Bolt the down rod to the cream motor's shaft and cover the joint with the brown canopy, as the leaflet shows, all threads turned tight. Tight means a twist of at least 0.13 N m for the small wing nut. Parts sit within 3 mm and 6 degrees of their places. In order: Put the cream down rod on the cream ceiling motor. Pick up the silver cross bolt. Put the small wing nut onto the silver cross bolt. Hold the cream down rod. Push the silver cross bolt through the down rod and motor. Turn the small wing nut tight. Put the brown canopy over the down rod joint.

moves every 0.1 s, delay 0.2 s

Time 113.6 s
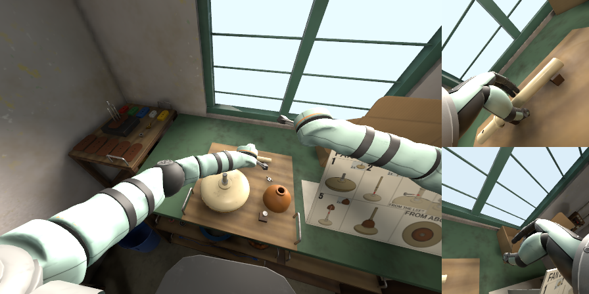C548 R569593346508594533575472560015t513520604i513558605m505536563e608561273 L529650367505598520476520405037t513485604i518436605m504436605e460588299

Lt500495500i500505500m500505500
hold
Lt500496500i500505500m500505500
Lt500496500i500505500m500505500
Lt500496500m500505500
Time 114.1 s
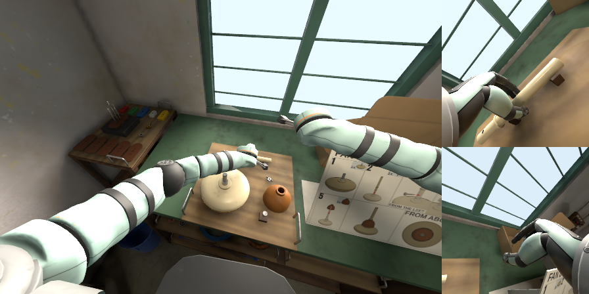C548 R569593346508594533575472560015t513520604i513558605m505536563e608561273 L529650367505598520476520405028t513481604i517440605m504440605e460588299

Lt500496500i500505500m500505500
Lt500496500i500505500m500505500
Lt499496500i500505500m499500500
Lt500497499i500501499m500501499
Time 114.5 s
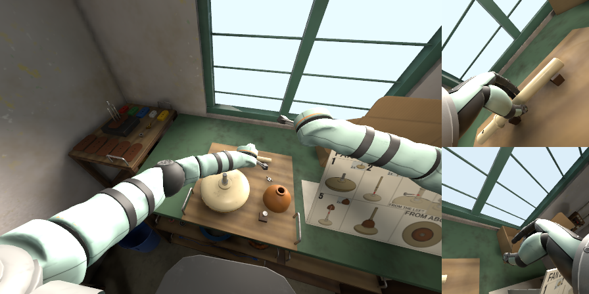C548 R569593346508594533575472560015t513520604i513558605m505536563e608561273 L529650367505598520476520405019t513477605i517445605m504445606e460587299

Lt500492497i500504498m500502498
Lt501488496i500507497m500505498
hold
hold
Lt501489497
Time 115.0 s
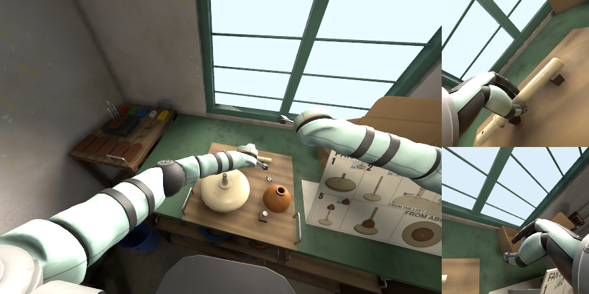C548 R569593346508594533575472560015t513520604i513558605m505536563e608561273 L529650367505598520476520405017t513476604i518446605m503446605e460588299

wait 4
L499492498
L498485498501500499500
L497475497501499497500
L495466494500497494500
L490461488501495487500e466502506
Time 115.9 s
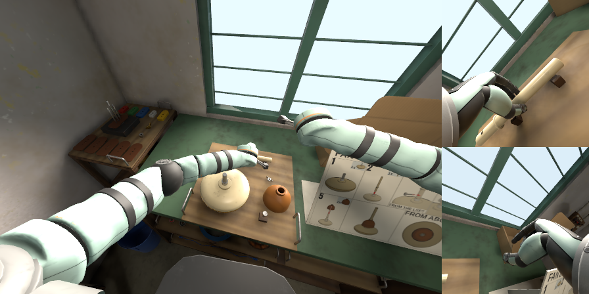C548 R569593346508594533575472560015t513520604i513558605m505536563e608561273 L529647367505598520476521405017t513476604i518446605m503446605e458587300

L485458482502494481500e457508501
L481457478503492475500e454516493
L479457475503490471500e457522485
L478458474503489469500e462525479
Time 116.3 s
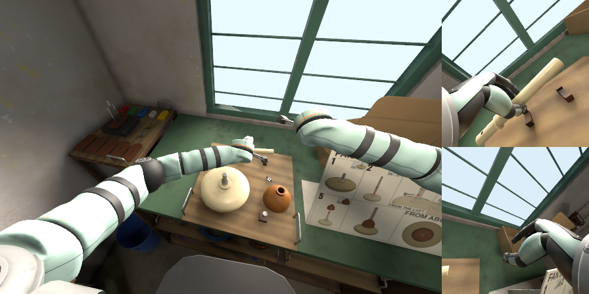C548 R569593346508594533575473560015t513520604i513558605m505536563e608561273 L526631363521595523486526404017t513476604i518446605m503446605e443589302

L479458474503489469500e469526475
L480459474504489469500e477526471
L480459473504489469500e484527468
L480459473503489469500e490527466
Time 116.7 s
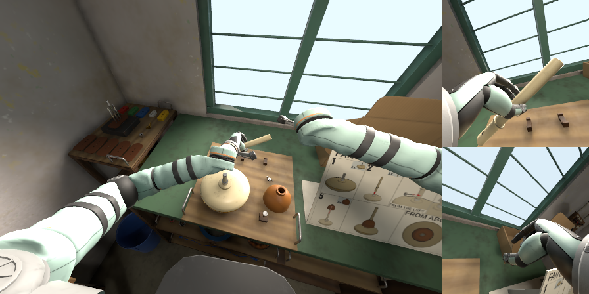C548 R569592346508594533575472560015t513520604i513558605m505536563e608561273 L518612352556576533515530406017t513476604i518446605m503446605e427599293

L480462473504489469500e497527464
L479470471504489470500e499527460
L478479469503489471500
L479488468503491473500e505527444
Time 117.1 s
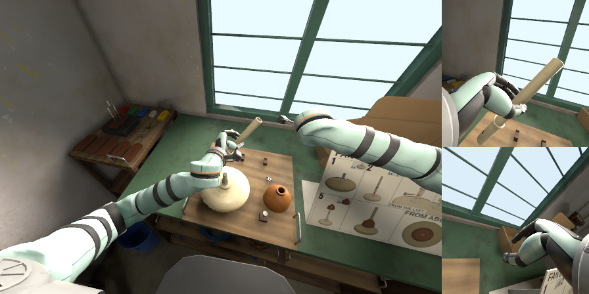C548 R569593346508594533575472560015t513520604i513558605m505536563e608561273 L510594341577542548542522412017t513476604i518446605m503446605e422611279

L480497470503492477500e508524436
L485501477503494483500e510517444
L490501484502496489500e510510459
L495500492501498494500e507505479
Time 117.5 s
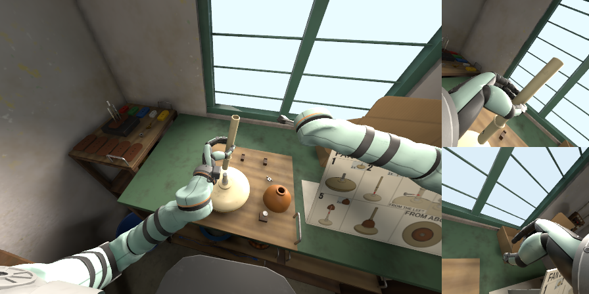C548 R569593346508594533575472560015t513520604i513558605m505536563e608561274 L500588329580509560560505420017t513476604i518446605m503446605e423622255

hold
hold
hold
hold
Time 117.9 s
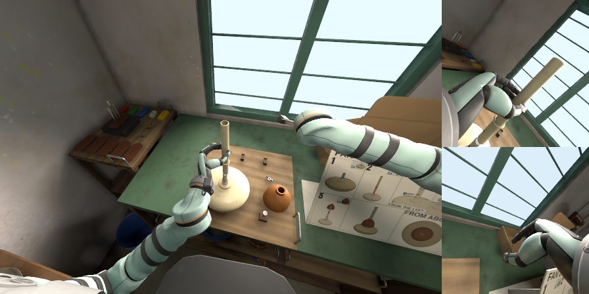C548 R569593346508594533575472560015t513520604i513558605m505536563e608561274 L498588325578500563563500422017t513476604i518446605m503446605e426625244

hold
L500499498
hold
hold
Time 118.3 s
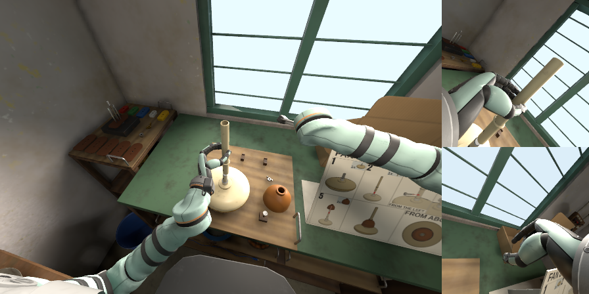C548 R569593346508594533575472560015t513520604i513558605m505536563e608561274 L498588325578500563563500422017t513476604i518446605m503446605e426625244

L499499499
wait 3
L499499499
L499501499499499501500
L499502499
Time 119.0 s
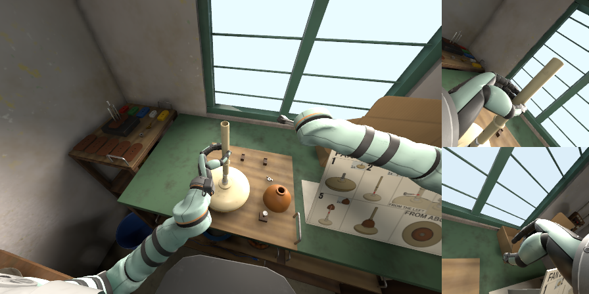C548 R569593346508594533575472560015t513520604i513558605m505536563e608561274 L498589325578500563563500422017t513476604i518446605m503446605e426625244

L499503499499500501500
L499504499499500501500
L500504499
L500503499500499500500
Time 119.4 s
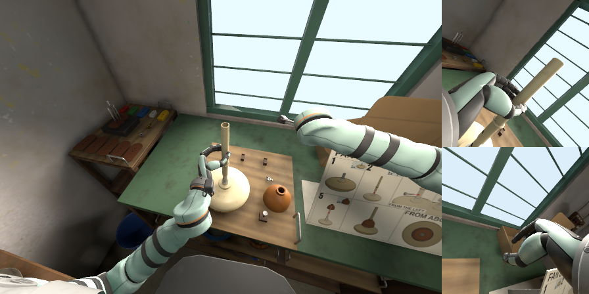C548 R569593346508594533575472560015t513520604i513558605m505536563e608561274 L498591325577502563563500423017t513476604i518446605m503446605e425625243

L499503499
L499504499500499500500
L500505499
L500504499500499500500
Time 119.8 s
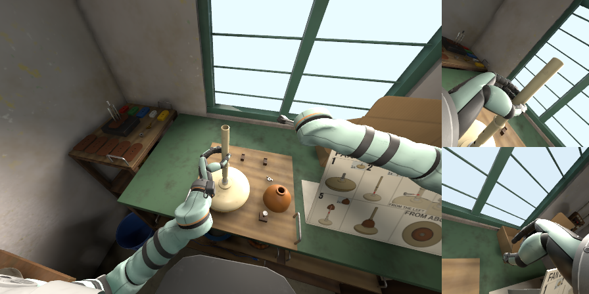C548 R569593346508594533575472560015t513520604i513558605m505536563e608561274 L498593325577503564564500423017t513476604i518446605m503446605e426625242

L499503499500499500500
L499504499500499500500t503488497i499507498m501505498e499500500
L500504499500499500500e499500500
L500504499500499500500e501500498
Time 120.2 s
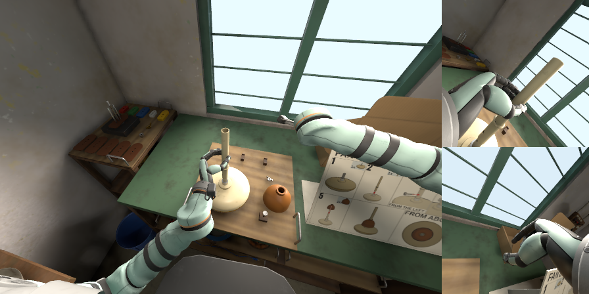C548 R569593346508594533575472560015t513520604i513558605m505536563e608561274 L498595325576503565565500424017t513476604i518446605m503446605e426625240

L500504498500499500500e501500497
L499504498500499500500e501500498
L499504499500499500500e501500498
L500504499e501500498
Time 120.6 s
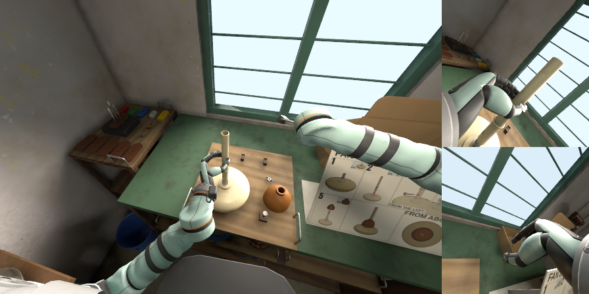C548 R569593346508594533575472560015t513520604i513558605m505536563e608561274 L498598325575503567567500425017t513476604i517446605m504446605e426626239

L500504499500499499500e501500498
L499504499e501501499
L499502499500499500500e501501499
L500501499
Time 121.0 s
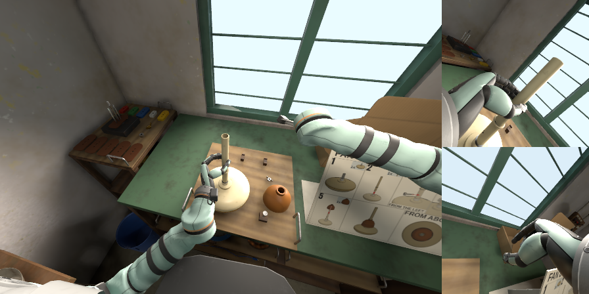C548 R569593346508594533575472560015t513520604i513558605m505536563e608561274 L498601325574502568568500426017t513476604i517446605m504446605e426626238

L500500498
hold
hold
hold
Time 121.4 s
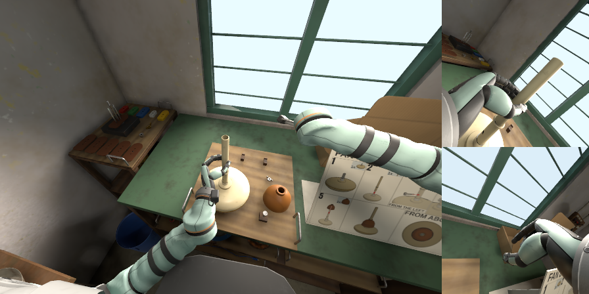C548 R569593346508594533575472560015t513520604i513558605m505536563e608561274 L498602325573503568568500427017t513476604i517446605m504446605e426626237

hold
hold
L499498500
hold
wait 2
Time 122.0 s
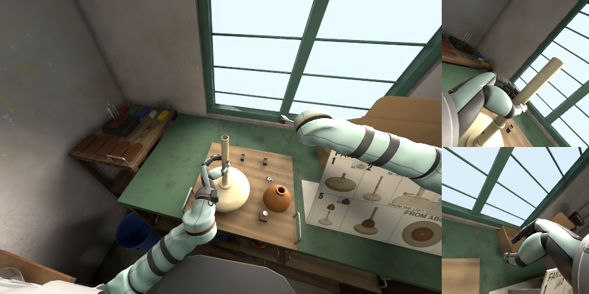C548 R569593346508594533575472560015t513520604i513558605m505536563e608561274 L498602325573503568568500427017t513476604i517446605m504446605e426626237

L500499499t501493498i500504499m500502499
Lt500499500i500501500m500501500
Lt500501500i500499500m500499500
Lt500502500i500498500m500498500
Lt500502500i500498500m500497500
Lt500502500i500497500m500497500
Lt500503500m500497500
hold
Li500499500m500498500
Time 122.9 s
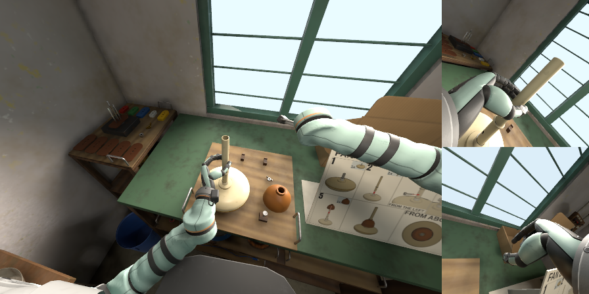C548 R569593346508594533575472560015t513520604i513558605m505536563e608561274 L498602325573503568568500427023t513479604i517443605m504443605e426626238

Li500498500m500498500
Lt500501500
hold
Li501499500
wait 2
R498502498499500500500t500502500i500499500 L496498496
R496506497498500500500t500506499i500495499m500500498 L492498492e497500488
R493512496497500501500t500501500i499500500m500501500 L488499487500501501500e494499479
